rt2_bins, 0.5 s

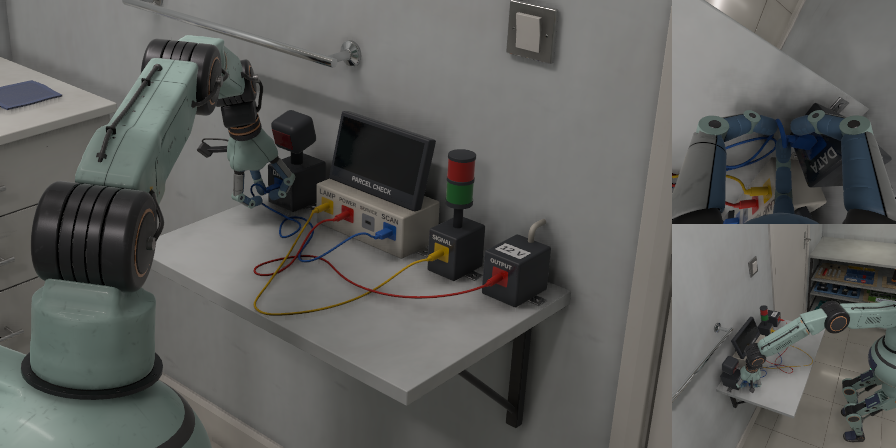R 687 232 811, 27 -8 -96, 93 -23 29, 18, tips 0 -17 133, 15 8 132, -16 8 132. Base. Camera -916 -806 1666, 79 44 -43, 49 -87 1

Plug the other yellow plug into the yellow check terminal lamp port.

0 128 128 128 128 128 128 254 128 135 123 119 122 120 139 122 121 128 128 128
